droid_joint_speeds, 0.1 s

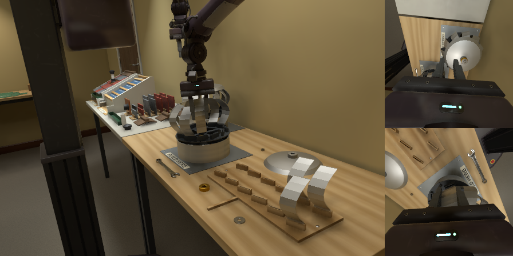R joints 83 24 -112 115 -71 -17 120, 329 -69 942, 1 -3 -100, -87 50 -2, 34. L joints 130 53 -137 96 -74 21 35, 496 358 1132, 0 0 -100, 100 0 0, 22. Torso joints 868. Base. Camera -114 -897 1183, 42 86 -29, 88 -46 -8

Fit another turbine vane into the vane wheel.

[-0.04, 0.01, -0.01, -0.11, 0.01, 0.09, -0.11, 0.80, 0.00, 0.00, 0.00, 0.00, 0.00, 0.00, 0.00, 0.80, 0.000, 0.000, 0.000, 0.00]
